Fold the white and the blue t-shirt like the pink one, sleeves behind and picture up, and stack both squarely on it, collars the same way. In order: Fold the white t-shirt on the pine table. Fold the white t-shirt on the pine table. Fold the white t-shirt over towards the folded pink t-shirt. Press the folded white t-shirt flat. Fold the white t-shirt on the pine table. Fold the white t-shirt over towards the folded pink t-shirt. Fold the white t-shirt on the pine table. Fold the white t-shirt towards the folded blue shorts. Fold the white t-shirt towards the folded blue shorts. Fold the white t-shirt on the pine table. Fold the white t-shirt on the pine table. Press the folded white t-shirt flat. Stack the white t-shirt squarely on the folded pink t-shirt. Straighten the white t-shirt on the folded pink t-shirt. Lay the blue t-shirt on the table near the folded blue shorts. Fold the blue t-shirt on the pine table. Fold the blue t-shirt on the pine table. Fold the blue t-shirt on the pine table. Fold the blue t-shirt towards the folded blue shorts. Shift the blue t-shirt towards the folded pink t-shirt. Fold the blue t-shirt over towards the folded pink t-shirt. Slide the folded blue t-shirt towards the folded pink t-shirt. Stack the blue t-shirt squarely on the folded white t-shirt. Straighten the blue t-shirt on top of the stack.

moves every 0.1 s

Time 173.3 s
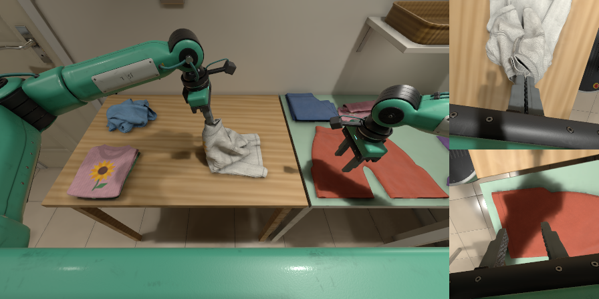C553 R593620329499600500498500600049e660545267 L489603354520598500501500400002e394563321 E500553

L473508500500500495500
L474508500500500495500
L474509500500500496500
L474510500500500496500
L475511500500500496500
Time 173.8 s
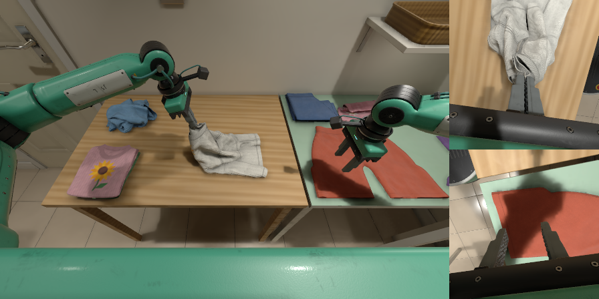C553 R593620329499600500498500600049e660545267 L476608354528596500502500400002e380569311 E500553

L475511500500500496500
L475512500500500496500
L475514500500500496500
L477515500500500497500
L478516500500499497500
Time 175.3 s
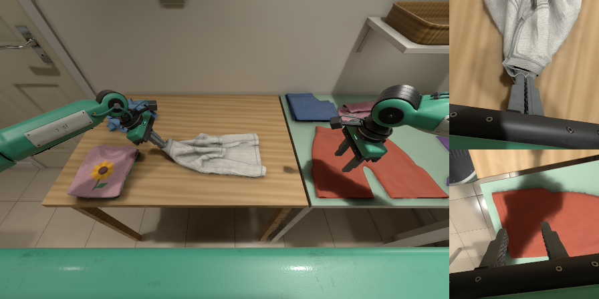C553 R593620329500600500498500600049e661545267 L443637355544590501502500400002e359580284 E500553

L484523500500500498500
L485523500500500498500
L489518500
L492513499500500499500
L496506499
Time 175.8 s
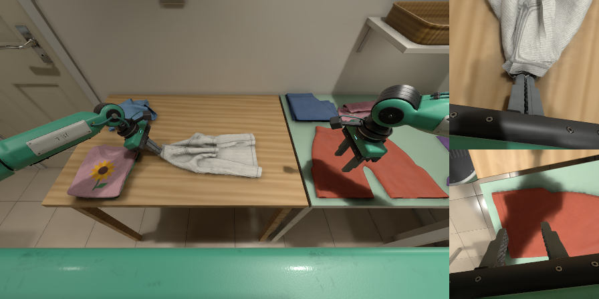C553 R593620329500600500498500600049e661545267 L437647355547588500502499400002e357584280 E500553

L498502499
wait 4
L501499500
L502499500
hold
hold
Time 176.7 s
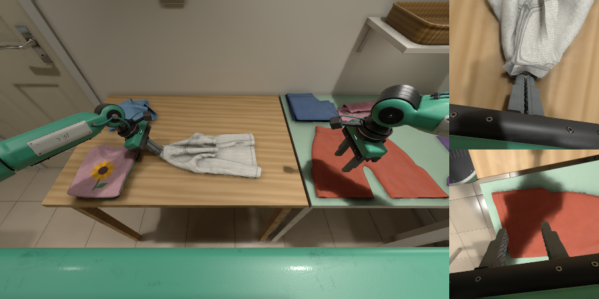C553 R593620329500600500498500600049e661545267 L438647356547588500502499400002e358584280 E500553

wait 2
L500498499500500500512
L499497499500500500524
L499497499
L498496499
L495492499
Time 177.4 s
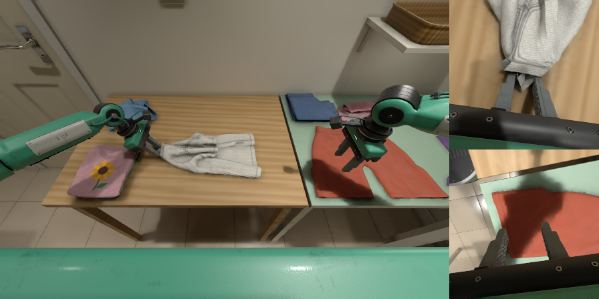C553 R593620329500600500498500600049e661545267 L437646355547588500502499400026e357583280 E500553

L492486500
L490477499
L491472499
L494479500
L498492499
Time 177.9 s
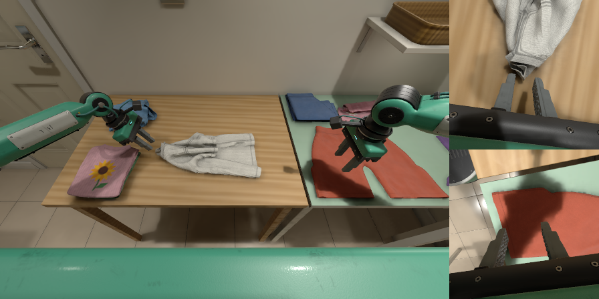C553 R593620329500600500498500600049e661545267 L433636356547588501502500400026e355579278 E500553

hold
hold
hold
L505495503501500502500e504496509
L511491507501500505500
L518485512501500509500
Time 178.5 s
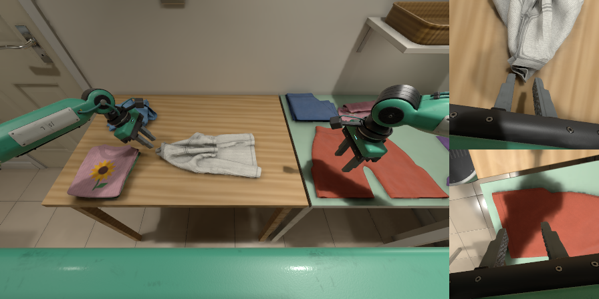C553 R593619329500600500498500600049e661545267 L435634357544590501502500400026e356578281 E500553

L522483514500500511500
L525482516500500512500
L526483515500500512500
L527484515501500512500
L527485515501500511500
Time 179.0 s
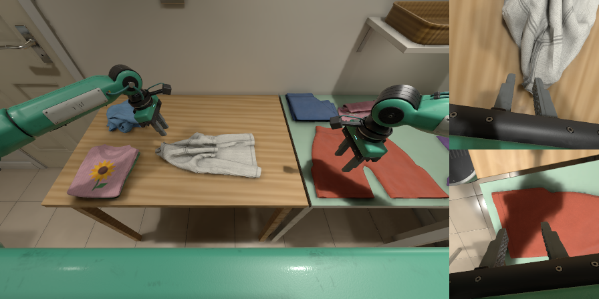C553 R593620329500600500498500600049e661545267 L448625365524597501502500400026e368575299 E500553

L528486515500500511500
L528487515500500511507
L529488514500500510500
L528489513500500509503
L523491511501500508500
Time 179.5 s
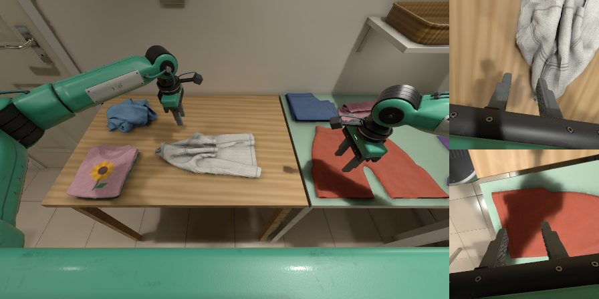C553 R593620329500600500498500600049e660545267 L463619374505600500502500400036e387570316 E500553

L517494507501500506500
L508497503
hold
L499499499
hold
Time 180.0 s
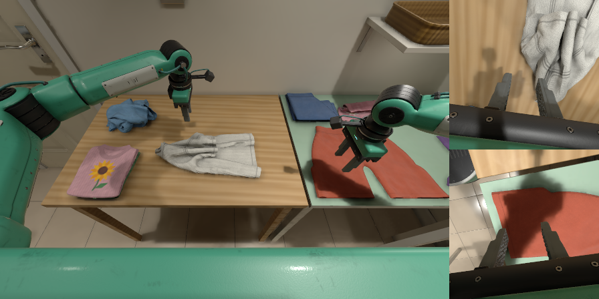C553 R593620329500600500498500600049e661545267 L467618376500600500502500400036e393568320 E500553

L500500498
L498503495
L497507491
L496512486
L495515481
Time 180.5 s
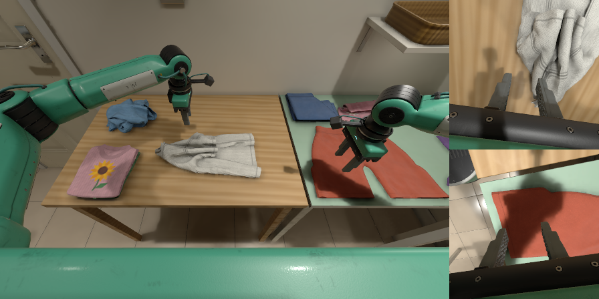C553 R593620329499600500498500600049e660545267 L467621373500600501502501400036e391570318 E500553

L495517479
L496517480
L496514484
L497509488
L498504493
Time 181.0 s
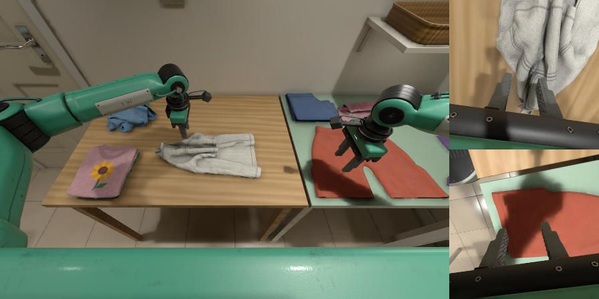C553 R593620329499600500498500600049e661545267 L465629364500600501502501400036e386574314 E500553

hold
L499499499
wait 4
L499500500
hold
L499499499
hold
L499499499
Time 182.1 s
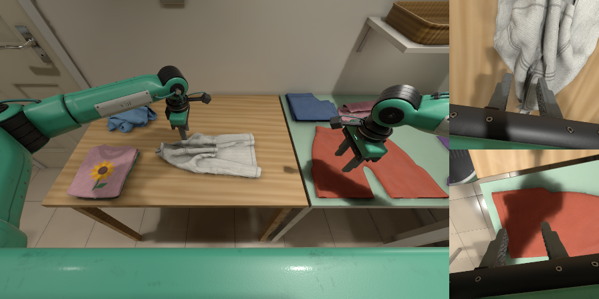C553 R593620329500600500498500600049e660545267 L465629364500600501502501400036e385574314 E500553

L499501499
L498505500
L497510500
L497514500
L497516500
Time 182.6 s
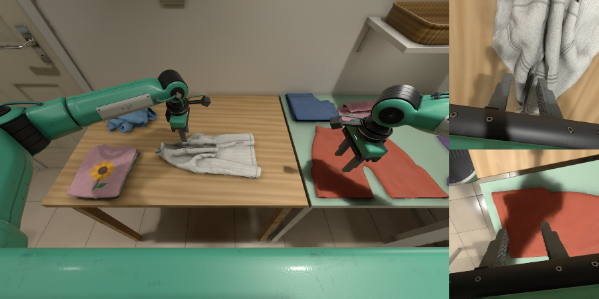C553 R593620329499600500498500600049e660545267 L464633364500600500502500400036e385576314 E500553

L498517500
L499518499
L499518499
L499515499
L499511499
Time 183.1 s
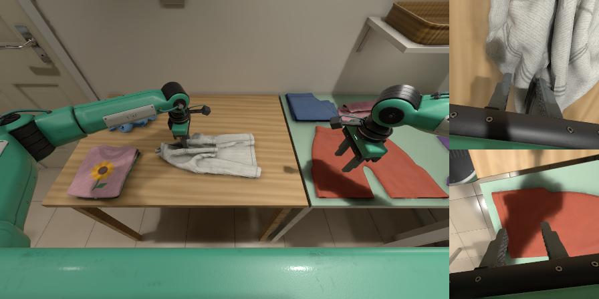C553 R593620329500600500498500600049e660545267 L464643364500600500502500400036e386580313 E500553

L500507500
hold
L499500499
hold
hold
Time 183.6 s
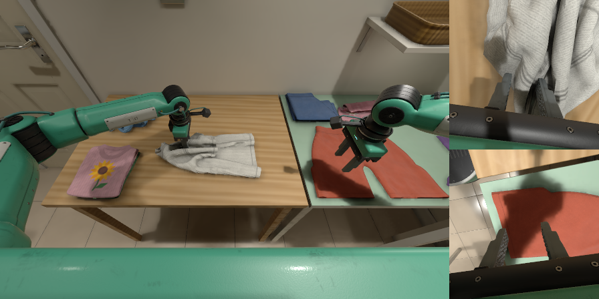C553 R593620329500600500498500600049e661545267 L464645364500600501502501400036e386581313 E500553

L500499499
L500499499500500500490
L500499499500500500490
L499499499500500500490
L499499499500500500490
L499499499500500500490
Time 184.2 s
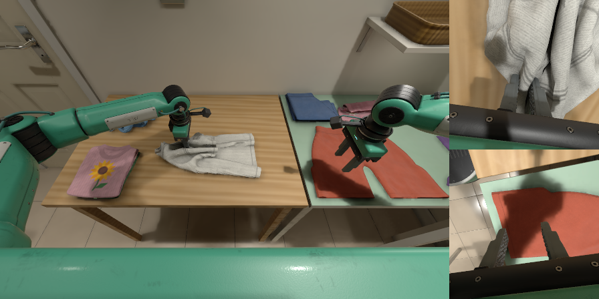C553 R593620329499600500498500600049e660545267 L464645364500600500502500400016e386581313 E500553

L499499499500500500492
L499499499500500500495
hold
hold
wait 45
L499495501500497500500
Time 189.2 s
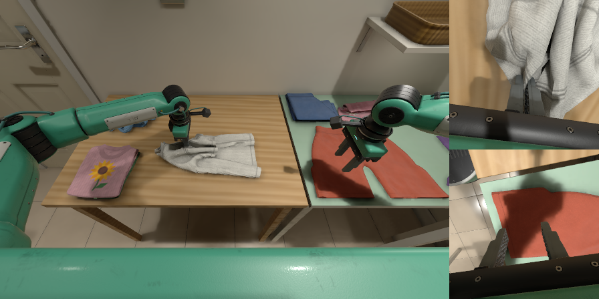C553 R593620329499600500498500600049e660545267 L464645364500600500502500400004e386581313 E500553

L499490504500493500500
L498484506501488500500
L497482508501485500500
L496484509500484499500e502493503
L496489510500484499500e502493503
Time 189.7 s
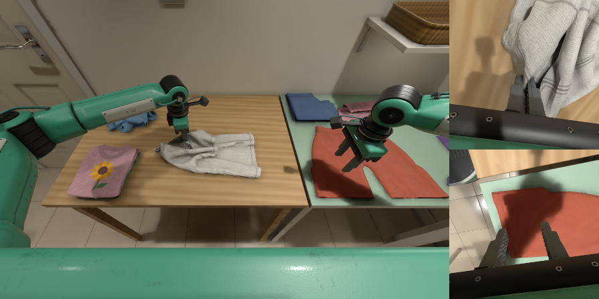C553 R593620329499600500498500600049e660545267 L463638368500600500523500403004e386578314 E500553

L496492510500483500500
L496494510500483500500
L496495511500484500500
L496496511501484500500
L495496511501483500500
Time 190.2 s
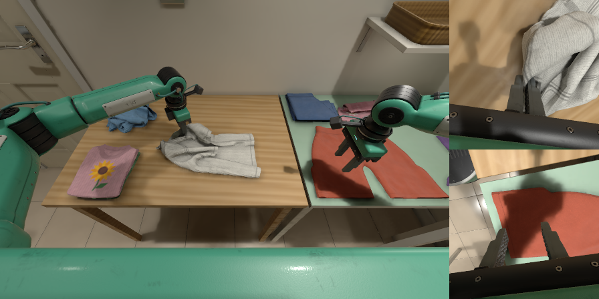C553 R593620329500600500498500600049e660545267 L461635374500600500551500414004e388577315 E500553

L495496512500483500500
L495496512500484500500
L495497512501484500500
L495497513501484500500
L495497513500484500500
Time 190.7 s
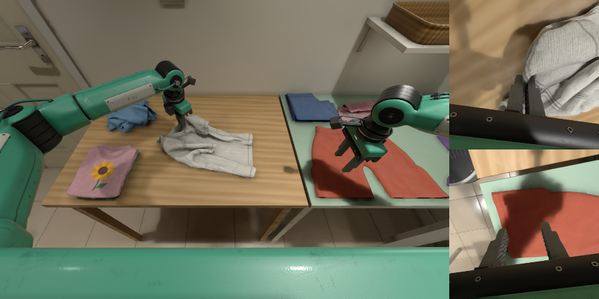C553 R593620329500600500498500600049e661545267 L458634381500600501575500434004e390577316 E500553

L495498513500483500500
L494498513501483500500
L493498514501484500500
L494498514500484500500
L495499512500487500500
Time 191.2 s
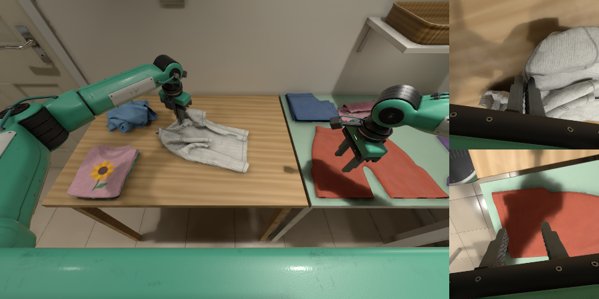C553 R593620329500600500498500600049e661545267 L456633388500600500591500459004e393577318 E500553

L496499508501491500500
L497499504501495500500
hold
hold
hold
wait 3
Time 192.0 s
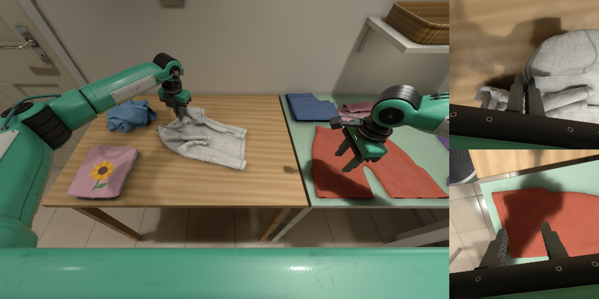C553 R593620329499600500498500600049e660545267 L455633391500600501594500467004e394577319 E500553

R489498499
R477498500
R463498501
R454497502501500500500 L499499499499499500500
R450497504502500500500 L499499499
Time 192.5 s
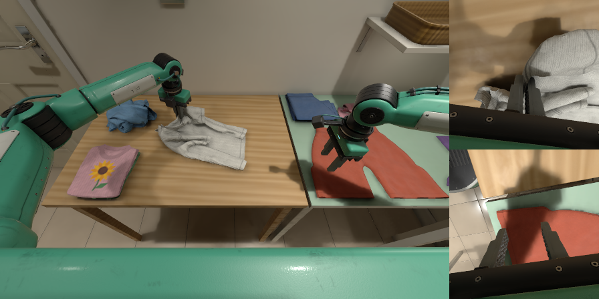C553 R579619330500600501498499600049e655541279 L455633391500600500595500468004e395577319 E500553

R450498504502500500500e471484547 L500499500499499500500
R450498504502500500500e467485547
R450498505502500500500e465488545 L500498499499499499500
R450498506503500500500e462491543 L499498499498499500500
R450498507503500500500e459492541 L499499499498498500500
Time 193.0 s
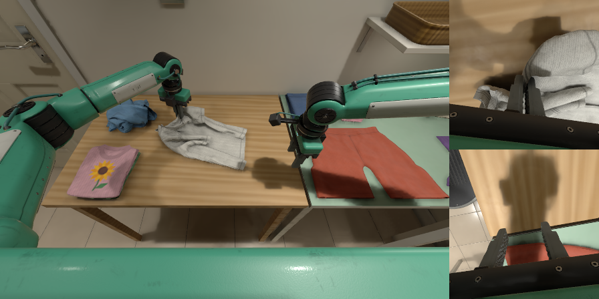C553 R553619332500600505498495600049e637534303 L455633391500600498595499469004e396577319 E500553

R450498508503500500500e459493538 L500499500498498500500
R450499508503500501500e456496535 L499498500498498500500
R451499508504500501500 L500498500498498500500
R451499509504500500500 L500498500498498500500
R451499510504500500500 L500498500498498500500
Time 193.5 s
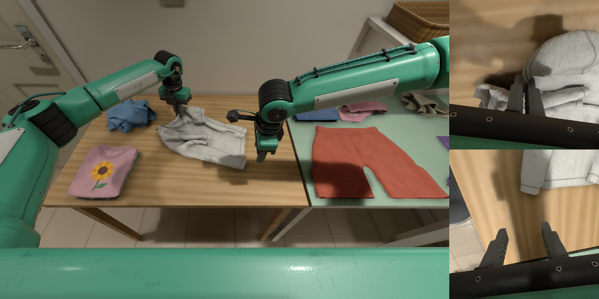C553 R526618337500599511498489599049e613531320 L455633391500600494596498473004e398576320 E500553

R451500510504500500500e453498523 L500498500498498500500
R451499510504500500500e452498520 L500498500497498500500
R451499510505499500500e452500517 L500498500497498500500
R451501512505499501500e452505515 L500498500497497501500
R452504513505500501497e453508513 L500499500497496501500
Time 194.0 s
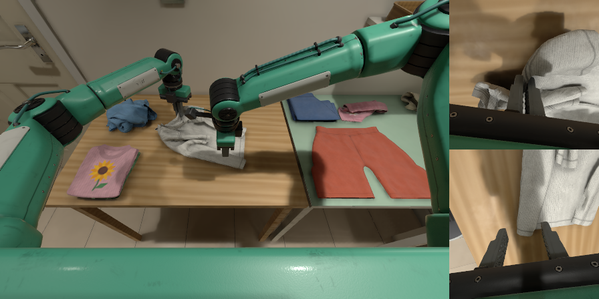C553 R499619342500598518498482598049e587531330 L455633392500599488597497477004e401576322 E500553

R453507514506500500500e452507510 L501498501497496501500
R454509515506500500497e452511508 L500498501496496501500
R454511516506500500500e453514506 L500497501495495501500
R456513517507500501496e453513503 L500498502495494501500
R457515517508500501500 L500499502495494501500
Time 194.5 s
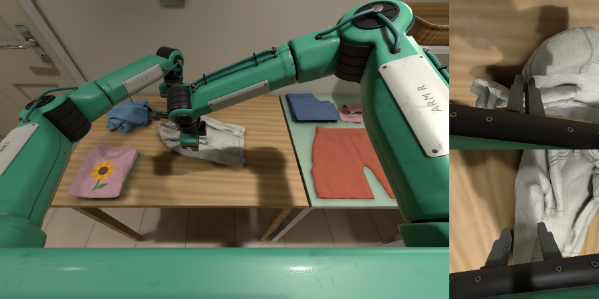C553 R474624350500596528498472596038e561536333 L455632393500598480599497485004e406576324 E500553

R458514518508500500500 L500498502496494501500
R466511515506500500500 L500497501496495502500
R476508510505500500500 L501498500497497501500
R489504506 L501498500499498501500
R497501502501500501497
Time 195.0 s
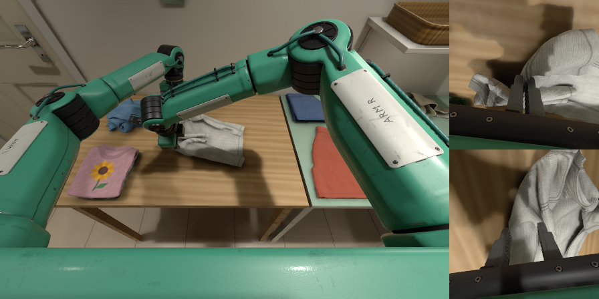C553 R458630356500593537498463593038e544542332 L455632394501597474600497493004e410575326 E500553

hold
R502499499 L501499498500500500500
hold
hold
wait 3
R502499499 L502499499
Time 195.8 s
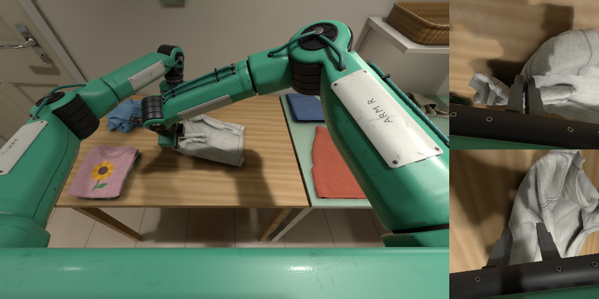C553 R458630357499593537499463593035e545543332 L454632394501597474600498493004e410575326 E500553

R503499499
L502498499
hold
hold
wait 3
R500499504
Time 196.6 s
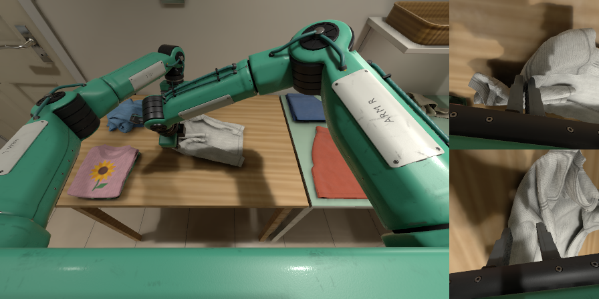C553 R458630357499593537499463593035e545543332 L455632394501597474600498493004e411575326 E500553

R500499509500500500509
R499500515e496505500
R498502520501500500505e494507500
R498504522e493510500
R498506521e494512500
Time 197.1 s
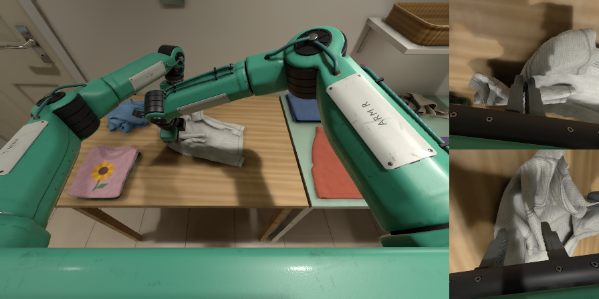C553 R457631365500593538498462593048e543545332 L455632394501597474600498493004e411575326 E500553

R498511518e493515500
R499514515e494517500
R500518511e494516499
R500519507
R500516504
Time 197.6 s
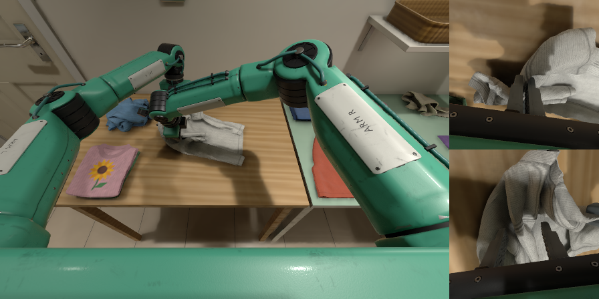C553 R456638373500593537498463593048e540551331 L455631394500597474600498493004e410574326 E500553

R501511502 L501498499
R501506500
R501501499
hold
hold
hold
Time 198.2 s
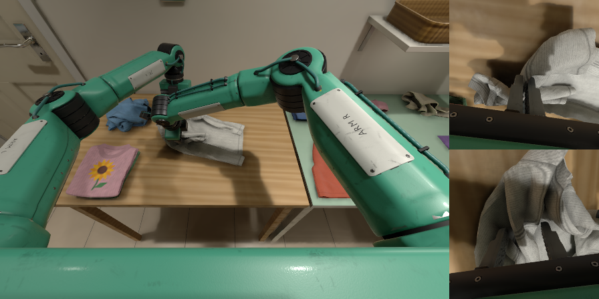C553 R456642374500593538498462593048e540553331 L455631394501597474600498493004e410574326 E500553

R501499499500500500490
R501499499500500500490
R501499499500500500490
R501499499500500500490
R501499499500500500490
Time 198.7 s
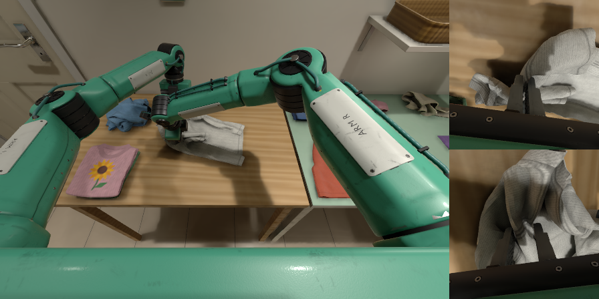C553 R456642374500593538498462593028e540553331 L455631394501597474600498493004e410574326 E500553

R501499499500500500490
R501499499500500500490
R500499499500500500491
R500498499500500500492
R501498499
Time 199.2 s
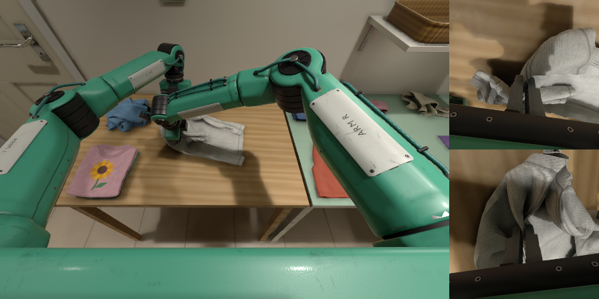C553 R456642374500593537498463593005e539554331 L455631394501597474600498493004e411574326 E500553

R501499499500500500495
R501499499
hold
hold
hold
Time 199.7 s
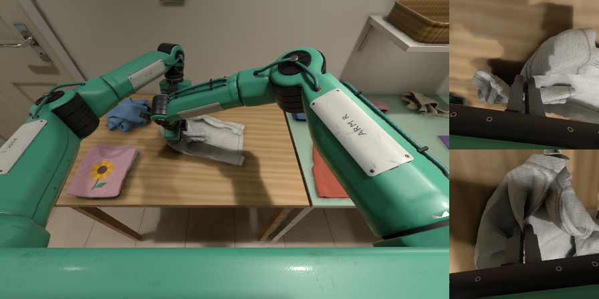C553 R456642374500593537498463593004e539554331 L455631394501597474600498493004e410574326 E500553

hold
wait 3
R501495496499503502500 L500498500501499500500
R500491493498506503500 L500497502503499500500
R500485490497510504500 L500495503505498501500
R500483487495513504500 L500494504506498501500
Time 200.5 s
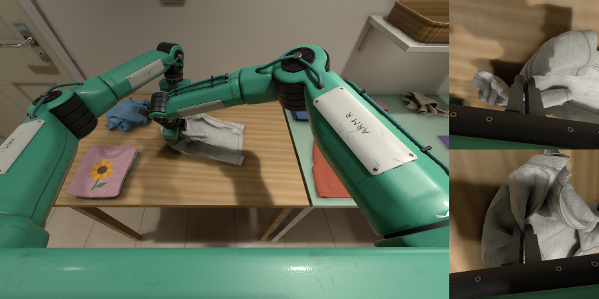C553 R456639371500594535507465594004e541552331 L455630395501598478600498495004e409574325 E500553

R500482485494515505500 L499495505506498500500
R499484486495516505500 L499495505505498500500
R499487487495516505500 L499495504504498500500
R500489488495516504500e500498500 L500495503504498501500
R500490489495516504500e499498500 L500496502504499501500
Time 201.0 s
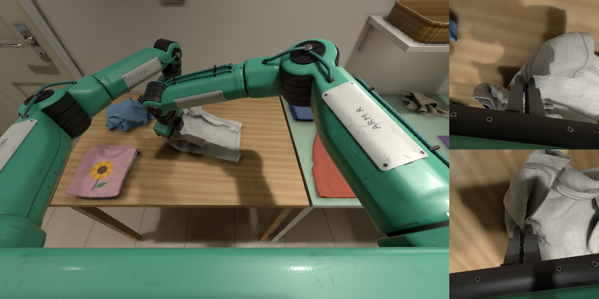C553 R455631365500597526536476590004e543549332 L454628398500599486600499498004e406573325 E500553

R500491489496516504500e500498500 L500495502503499500500
R500492489496516504500 L499495503503499500500
R500492489495516503500 L500496503503499500500
R500492489495516503500 L500496502503499500500
R500493489496516503500 L500495502503499500500
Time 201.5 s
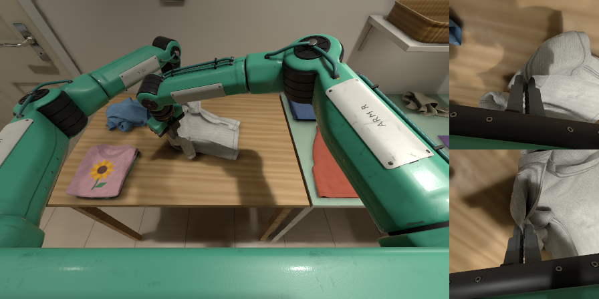C553 R455627359500598517562486577004e543548332 L453626400500600492600500500004e405572324 E500553

R500493490496516503500 L500495502
R500493490496516502500 L501496502502500500500
R500494490496516502500e498499500 L501496501503500500500
R499494490497516502500e499496499 L500495501503499500500
R499494490497517502500 L500495501502499500500
